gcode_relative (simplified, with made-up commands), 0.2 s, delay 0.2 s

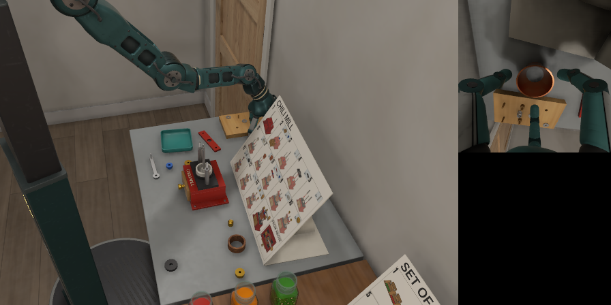R 592 -113 66, 0 0 -100, -77 64 0, 88, tips 0 -52 152, 45 26 153, -45 26 152. Base. Camera -202 -985 1025, 45 59 -67, 81 -58 3

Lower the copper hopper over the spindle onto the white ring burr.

G91 G1 X-0.3 Y-0.4 Z-6.4 A-0.4 B-0.2 C0.0 S87.8
